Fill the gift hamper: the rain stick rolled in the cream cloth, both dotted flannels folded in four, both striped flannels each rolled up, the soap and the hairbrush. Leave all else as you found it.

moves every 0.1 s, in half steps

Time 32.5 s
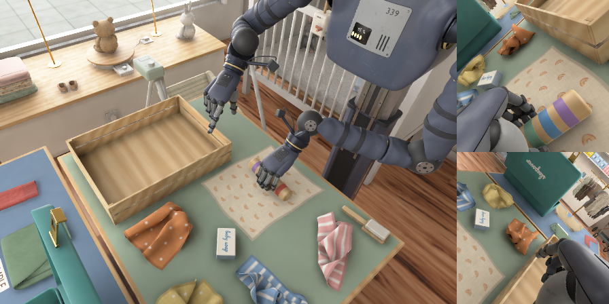C547 R498652421495600493444491418072t515488623i515605624m506544574r490540566l479539560e516631521 L536698405500600500582500557039t515482625i520429626m504429625r488429622l472433609e633655393

Lt500503500i500497500m500496500r500496500l500496500
Lt500504500i500495500m500495500r500494500l500494500
Lt500510500i500487500m500488500r500487500l499481500
Lt500507500i500489500l500483500
hold
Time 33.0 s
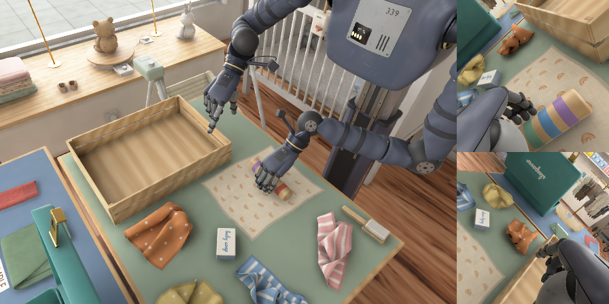C547 R498652421495600493444491418072t515488623i515605624m506544574r490540566l479539560e516631521 L536698405500600500582500557060t515491625i521416626m504417625r488417622l471414610e633655393

hold
Lr500499500
hold
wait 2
R502502502t500503501i500492502 L500488500
R503506507500498500500t500511502i500483502 L500474500
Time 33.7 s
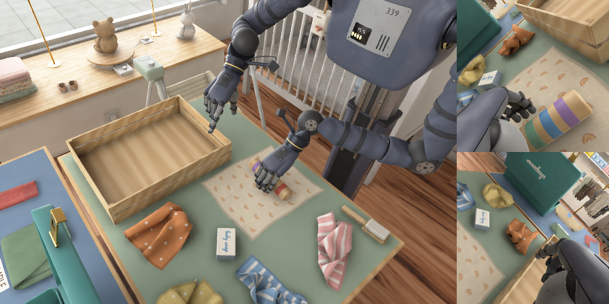C547 R498652421495600493444491418068t515489624i515600625m506544574r490540566l479539560e516631521 L536696405500600500582500557063t515492625i521414626m504415625r488414622l472412609e633655393

R507510509500496500500t500511501i500484501 L500460500
R510514512502494498500t500512500i500489500 L500454500e491500494
R516518515502492498500t500510500i500490500 L500456500
R521522518502492498500t500511500i500488500 L502466498
R527526521502490498500t500512500i500489500 L511478498500506500500
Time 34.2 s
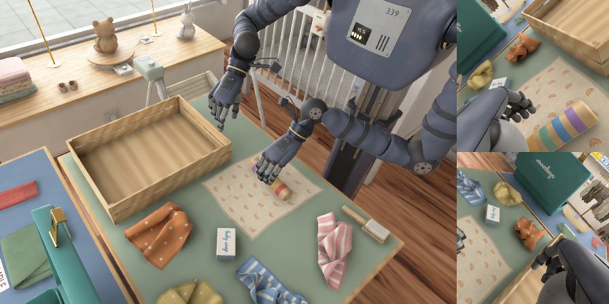C547 R501656424497600494449493414040t515507625i515580626m506544574r490540566l479539560e518629527 L536687405500600500582500557063t515492625i521414626m504415625r488414622l472412609e632655393

R533528522504488499500t500510500i500488500 L523488496500514500500
R541530523504486499500t500510500i500494500 L539494494500522500500
R549532522505484497500t500509500i500494500 L552494492500528500500
R553534525505484497500t500510500 L564496490500534500500
R554536527504484499500t500507499i501488498m500500499r500500499l500500499 L569498489500538500500
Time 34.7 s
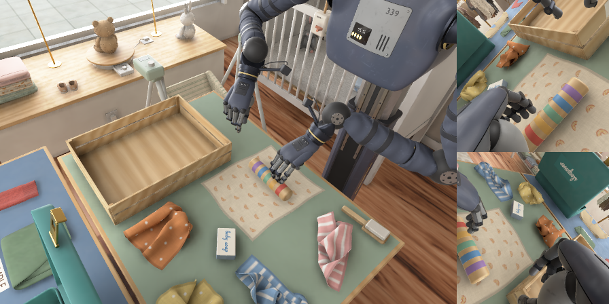C547 R514666432499600498461498408017t515524625i515568626m506543574r490540566l479539560e522624535 L549684403500600500594500535063t515492625i521414626m504415625r488414622l472412609e643654383

R554538527504484499500t500502500i500499500m500501500r500500499l500500499 L569498489500538500500
R554540527504484499500t500501500m500500501r500499500l499500500 L564498490500536500500
R553542525502484498500m500500501r500500501l500500501 L558502493502532498500
R553546523500484498500t500501500 L552506494502528498500
R553550521500486500500 L546512493500526500500
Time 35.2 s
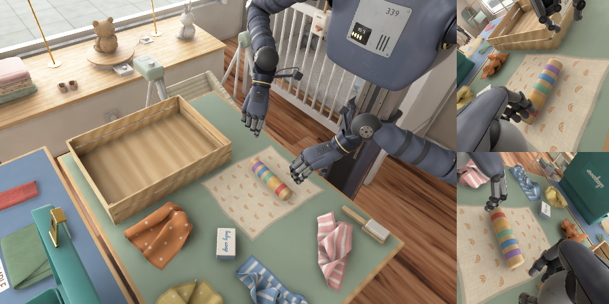C547 R528677439500600500476500403015t515526625i515567626m506544575r490540567l479539560e528621542 L565685401500600500600500505063t515492625i521414626m504415625r488414622l472412609e659645367

R553554521500486500500 L544516493500524500500
R550552518500486500500 L539520494500522500500e530464456
R544548515500488500500 L535520496500518500500
R537538510500492500500 L525518496500514500500
R527528509500494500500 L519514497500510500500
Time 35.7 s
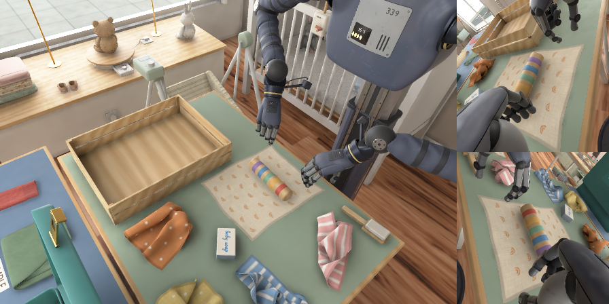C547 R540689443500600500485500401015t515526625i515567626m506544575r490540567l479539560e535622544 L573690400500600500599500488063t515492625i521414626m504415625r488414622l472412609e667637357

R513516504 L510508500
hold
R500500500
hold
Lt500499500
Lt500502500i500497500m500505499r500501500
Lt500508500i498491500m500521490r500516496l501508501
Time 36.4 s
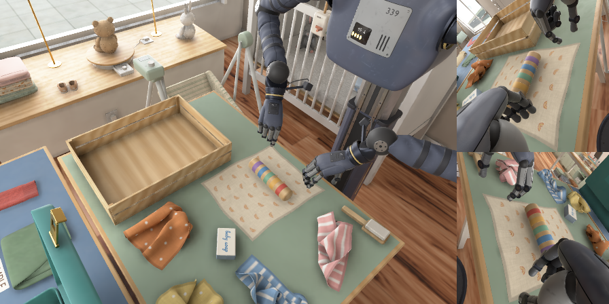C547 R541691443500600500486500401015t515526625i515567626m506544575r490540567l479539560e536622545 L574690400500600500599500487063t515492625i521414626m504416625r488414622l472412609e668636356

Lt500515499i496484499m501534472r501538478l504531495
Lt500517498i495484498m502533458r502540459l507548474
Lt500512498m502519466r502526456l505538454
Lr501509471l502516460
Lm500502493r501502488l500501480
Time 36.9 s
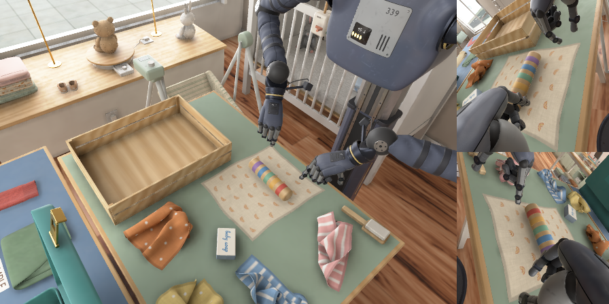C547 R541691443500600500486500401015t515526625i515567626m506544575r490540567l479539560e536622545 L574690400500600500599500487071t515511623i515395624m506456581r490460576l479463574e668636356

Lm500500495l501499495
Lm500500496r500500498l501500498
Lr500500498
Lm500500499r500500498l500500498
Lr500500498
hold
Lr500499499l500499499
Lr500499499
hold
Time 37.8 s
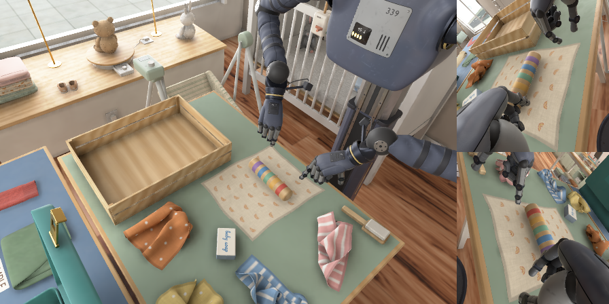C547 R541691443500600500486500401015t515526625i515567626m506544575r490540567l479539560e536622545 L574690400500600500599500487071t515512623i515394624m506457574r490460566l479461560e668636356

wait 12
R500502500 L500502500t500492502i500503501
R500504500 L500504500t500483502i500511502
R500506500 L500506500t500484501i500511501
R500508500 L500508500t500489500i500513500
R500510498 L500510500t500490500i500511500
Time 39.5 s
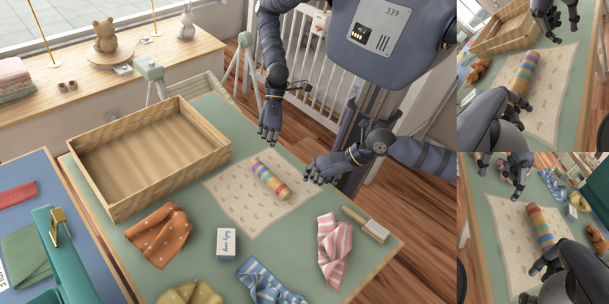C547 R541692443500600500486500401015t515526625i515567626m506544575r490540567l479539560e537623544 L574691400500600500599500487048t515495625i515408625m506457574r490460566l479461560e668636357

R502510498 L500510502t500487500i500512500
R502510498 L500510502t500487500i500512500
R500510498 L500510500t500490500i500512500
R500510498 L500510500t500492500i500512500
R500510500 L498512500t500500499i500503500l500500499
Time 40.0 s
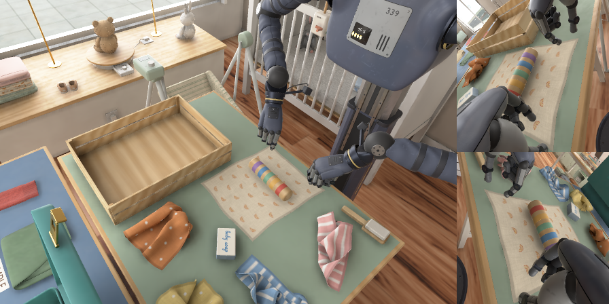C547 R541695443500600500486500401015t515526625i515567626m506544575r490540567l479539560e538624543 L574695400500600500599500487020t515478625i515428626m506457574r490460566l479461560e668636357

R500510500 L498512500t501492498i501509498m500500498r500500498l500500498
R500510498 L500510500t500499500i500502500m500499500r499500500l500500499
R500510498 L500510500t500494499i500508499m500500499r500500499
R500512498 L500510500t499501501i499500501m500500501r500500501l500500501
R500510498 L500510500t500496499i500504499
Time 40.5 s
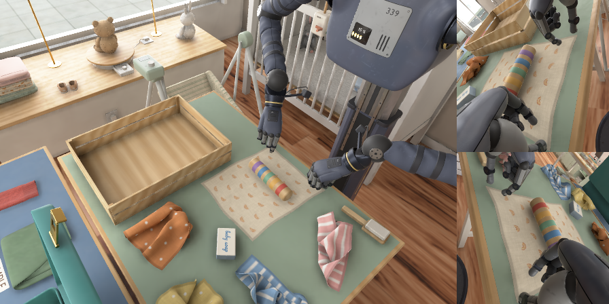C547 R541697442500600500486500401015t515526625i515567626m506544575r490540567l479539560e539625543 L574697400500600500599500487013t515474624i516434625m506457573r490460565l478461559e668637358

R500508498 L500508502t500489497i501510497m500500498r500499498l500499498
R500506500 L500506502t500500501i500498500m500500501r500500501l501500500
R500506500 L500504500m500500501r500500501
L500504500i499493502l500500501
L500502500
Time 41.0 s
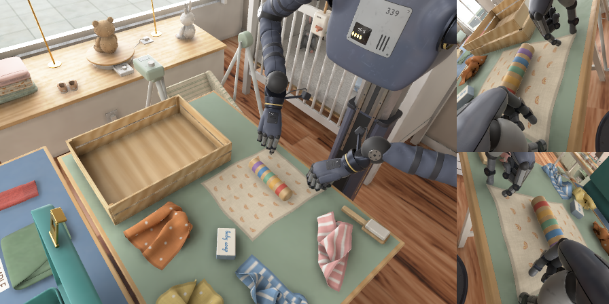C547 R541699442500600500486500401015t515526625i515567626m506544575r490540567l479539560e539626542 L574699400500600500599500487014t515473625i515432625m506457574r490460566l479461559e668637359

hold
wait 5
R500504500 L500504500
R500506500 L500506500
R500508500 L500506500
R500508500 L500506500
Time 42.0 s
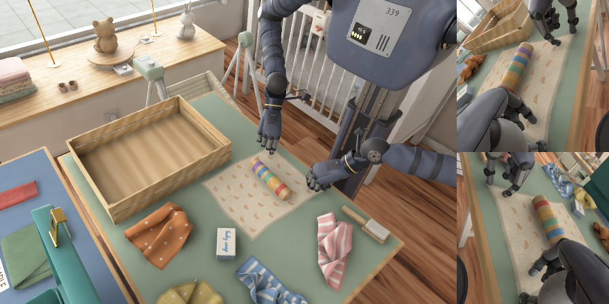C547 R541700442500600500486500401015t515526625i515567626m506544575r490540567l479539560e539627542 L574700400500600500599500487014t515474625i515432625m506457574r490460566l478461559e668637359

R502508502 L500506500
L500508500t500500499
R500508502
L500506500
Lt501500500
Ri499501500 L502504498
hold
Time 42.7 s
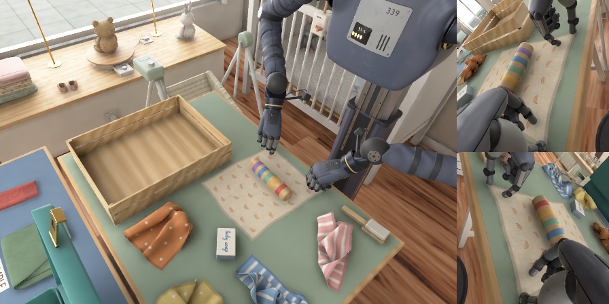C547 R541700442500600499486499401015t515526624i515567626m506544575r490540567l479539560e539627542 L574700401499600500599501487015t515474624i515432625m506457574r490460566l478461559e668638359

hold
Rt500504500i500496500 L500504500500500498500t500497500i499504500
R500508500t500505500i500495500 L500506500t500496500i500505500
Ri501494500 L500506500i500505500
Rt501505500i501493500 Lt500497501i501506500
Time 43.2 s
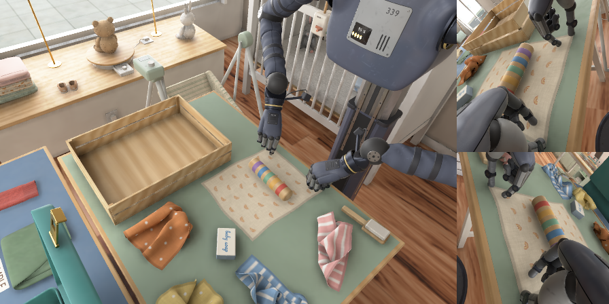C547 R541700442500600499487499401010t515530624i515565626m506544575r490540567l479539560e539627542 L573700401499600500599501487010t515470624i515435626m506457574r490460566l478461559e667638359

R502506502t500505500i501493500 Lt500497501i501507500
R501508504t500505500i501492499 Lt500496500i501507499
Rt500505500i501490499 Lt500494499i501508499
Rt500505500i501491499 Lt500494499i501507499
Rt500505500i501490499 Lt500495500
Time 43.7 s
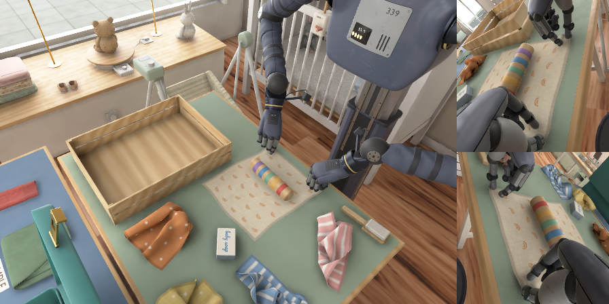C547 R541700441500600499486499401000t515537625i515559627m506544575r490540567l479539560e540627542 L573700401499600500599501487000t515464624i516441626m506457574r490460566l478461559e667638359

R501508506t500505500i502489498 Lt500496500i501507499
Rt500505500i502489497 Lt500496500i501507499
Rt500506500i502490497 Lt500496500i500502499
Rt500506500i500496499 Lt500496500
Rt501503498i501493498m500500499r500500499l500500499 Lt500495500
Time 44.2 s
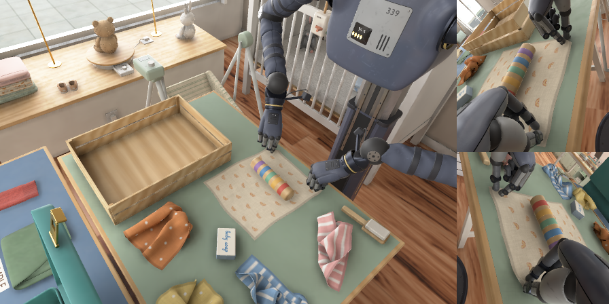C547 R542700442500600499486499401000t514542625i516556627m506544575r490540567l479539560e540627542 L573700401499600500599501487000t515459624i516443626m506457574r490460566l478461559e667638359

R498508502t502508496i502487496m500500498r500500497l500500498 Lt500495500
Rt502514495i503481493m500500497l501500497 Lt500496500i500501500
Rm500500497r500500497 Li500502500
Rm500500497r500500497l501501497 Lt500496498i501507498m500500499r500500499
Rm500500497r500500497 Lt501491496i502511496m500500497r500500497l501500497
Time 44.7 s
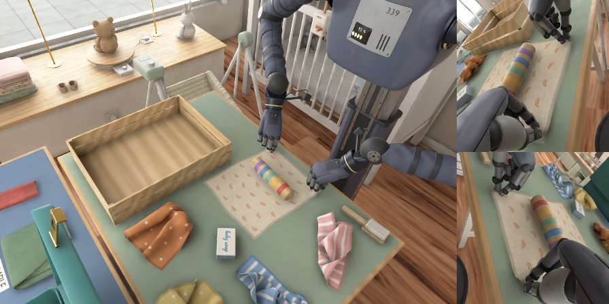C547 R542700442500600499486499401000t514542625i516554626m506544571r490540563l479539557e539627542 L574700401500600500599500487000t515454624i516443626m506457574r490460566l478461559e667638359

Ri503483494m500500497r500500497l500500498 L502508498t501491496i502512496
Rm500500497r500500497l500500498 Lm500500497r500500497
Rm500500497l500500498 Lm500500497r500500497l501500498
R500508502m500500497r500501497l500501498 L502508500i502511496m500500497r500500497l501500498
Rm500500497l500501498 Lm500500497r500500497l500500498
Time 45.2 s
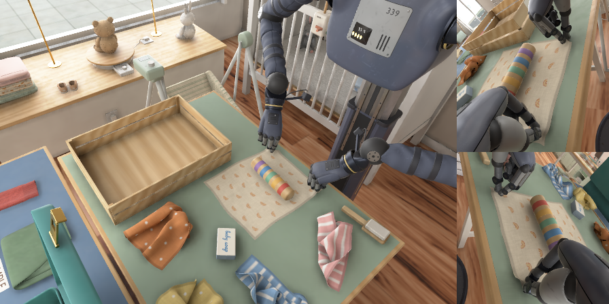C547 R541700442500600499487499401000t514542625i516553626m506544566r490540558l479540553e539627542 L573700401499600500599501487000t515454624i516445625m506456569r490460561l479460555e667638359

R500508500m500500497 L502508500m500500497r500500497l500500498
Rm500501498r499501499l500501499 L502508502m500500497l500500498
R502508500l500501499 L502506502m500500497r500499497l500499498
R502508500r499501499 L502506502m500500497
R502508498r500501499 Ll500499499
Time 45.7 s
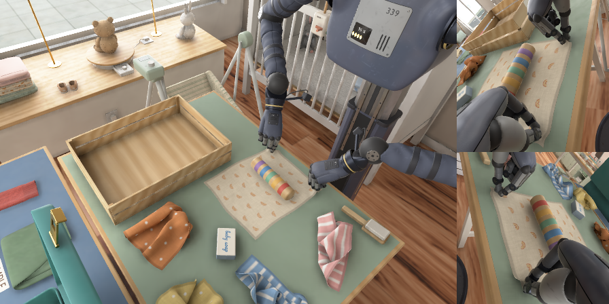C547 R542700441500600500487500401000t514542625i516553626m506545563r490542556l478542551e540627542 L573700401500600500599500487000t514455624i516445625m506456564r490459557l479459552e667638360

Rr500502499 L502508502m500499498r499499499l500499499
L500508502
R500506500 L500506502r500498499l500499499
hold
R502508500
hold
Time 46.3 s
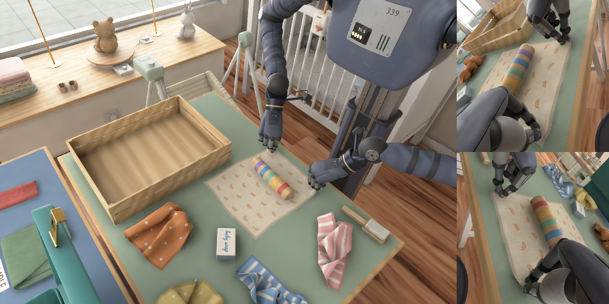C547 R542700441499600500487500401000t513541625i517552626m506545563r490543556l478542551e540628541 L573700402500600500599500487000t514455624i516445625m506455563r490457556l478458551e667639360

hold
R500508500 L502508500
hold
hold
L502506500
hold
R500506500
L502508500
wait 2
R500504500 L500504500
R498500500 L500500500
R498494500 L498494498
R496486499 L498488498
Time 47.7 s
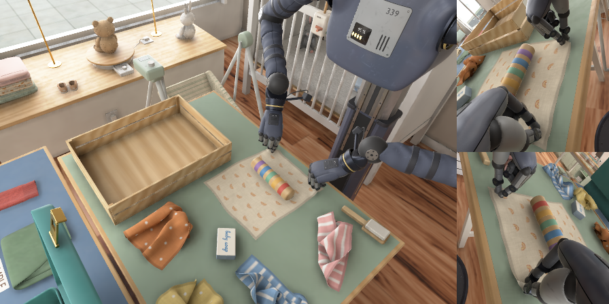C547 R542699441500600500487500401000t513541625i517552626m506545563r490543556l478542551e540628541 L573700402500600500599500487000t514455624i517445625m506455563r490457556l478458551e667639360

R496482497 L497482495
R496480497 L496480497
R496482499 L497480495
R496484499 L496482497
R498488500 L498488498
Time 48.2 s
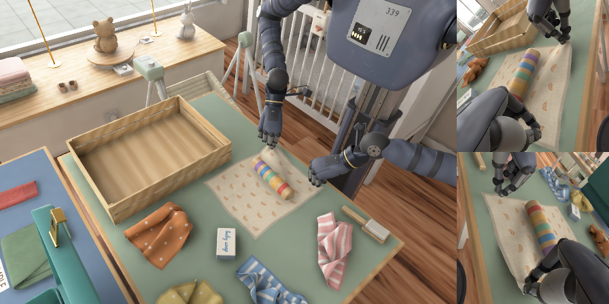C547 R541695440500600500486500401000t513541625i517552626m506545563r490543556l478542551e538626542 L572695401500600500599500487000t514455624i517445625m506455563r490457556l478458551e666638358

R498490498 L500492500
L500496500t501497499i500503499
Lt501498499m500500502r499500502l501501502
Li500503499m500501503r500501503l501501503
Li501503499m500501504r500501503
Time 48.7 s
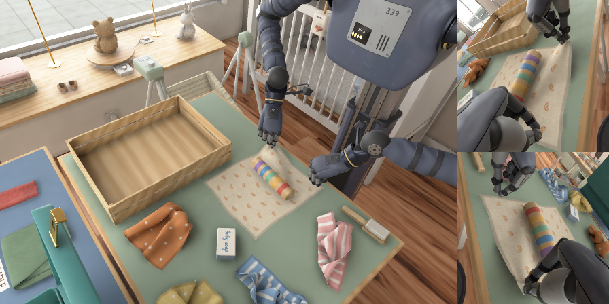C547 R541693440500600500486500401000t513541625i517552626m506545563r490543556l478542551e537626542 L572694401500600500599500487000t514456624i516445625m506455564r490458558l479459552e666638358

Lm500500502
L500502502t501503500i500498500m500500502r500500502l500500502
L500504502t501513500i499490500m500500502r500501505l501501504
L501506504500500502500t500520500i498486500m500502505r500500504l500500503
L503508505i499487500m500502505r500500503l500500502
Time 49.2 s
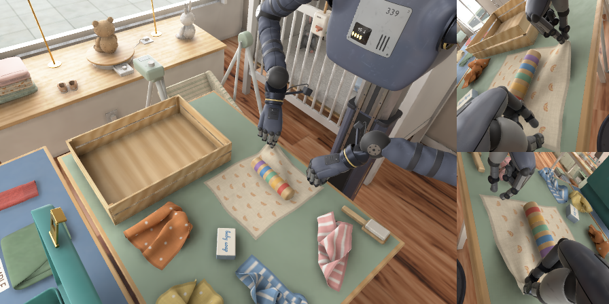C547 R541693440500600500486500401000t513541625i517552626m506545563r490543556l478542551e537626542 L572694401500600500599500487006t515467624i516436625m506456569r490459563l479460557e666638359

L503510505502502502500r500500502l500500502
L503512505501502504500m500500502
L503512505
L503512507500500502500m500499501r500501501l500501501
L501510506502500502500i499501500m500499501
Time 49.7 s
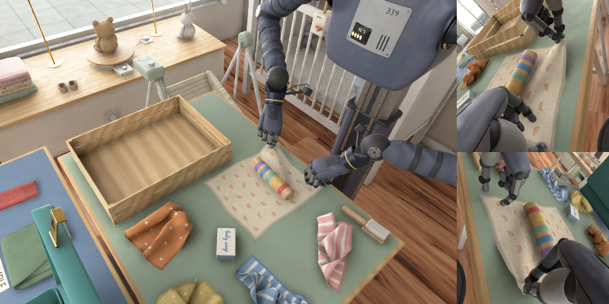C547 R541693440500600500486500401000t513541625i517552626m506545563r490543556l478542551e537626542 L572697402497600500599503486019t515477624i515429625m507457573r490459565l479460559e668638360

L501510506i500501500
L502508502500500502500
L502506502t500499500i500501500
hold
hold
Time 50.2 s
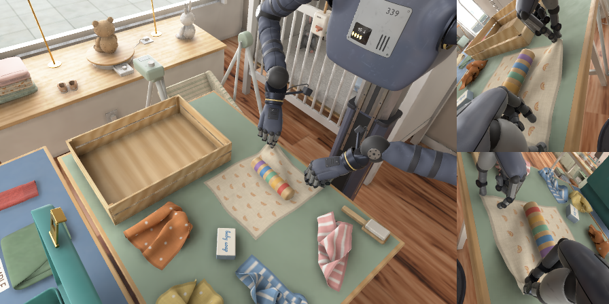C547 R541693440500600500486500401000t513541625i517552626m506545563r490543556l478542551e537626542 L573699403496600501599504486018t515476624i515430625m507457574r490460566l478461559e668638361

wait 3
L500502500
L500504500
L500508500
L500508500
L500508500
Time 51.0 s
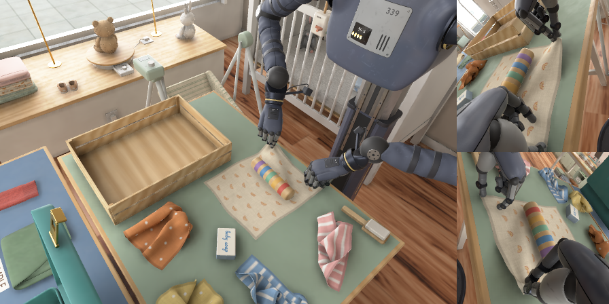C547 R541693440500600500486500401000t513541625i517552626m506545563r490543556l478542551e537626542 L573700403496600501599504486018t514476624i515430625m507457574r490460566l478461559e668638361

L500510500
R500500500 Lt501500501
L500508498
L500506498t502500501
hold
hold
Lt502499500
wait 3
L500508500500498500500t502499500
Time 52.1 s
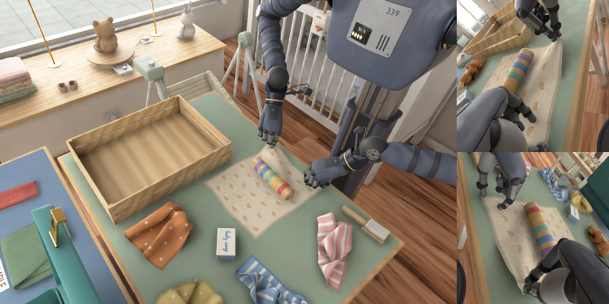C547 R541693440500600500486500401000t513541625i517552626m506545563r490543556l478542551e537626542 L573700403496600501599504486018t515476624i515430625m507457574r490460566l478461559e668639361

L500508500500498498500
L500508500498498498500
Lt503499500
hold
hold
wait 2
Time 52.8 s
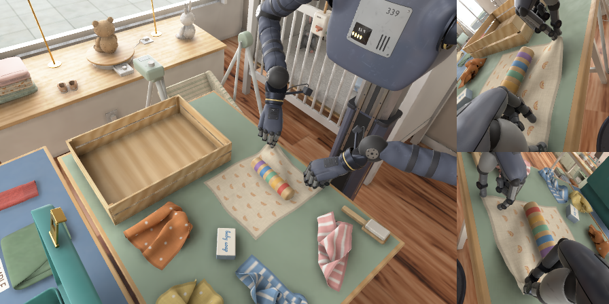C547 R541693440500600500486500401000t513541625i517552626m506545563r490543556l478542551e537626542 L573700403498600500599502487018t515476624i515430625m507457574r490460566l478461559e667639362

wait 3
Lt501495500i500505500
Lt500495500
Li500505500
L500508500t500495500i500505500
Lt501495500i500505500
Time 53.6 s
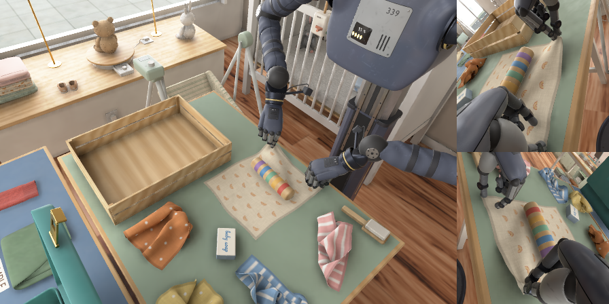C547 R541693440500600500486500401000t513541625i517552626m506545563r490543556l478542551e537626542 L573700404498600500599502487012t514474625i515437626m507457574r490460566l478461559e668639362

Lt501494500i500505500
Lt501494500i501505500
Lt501493500i501505500
L500508498500500500500t501493499i501505500
Lt501492499i500505500
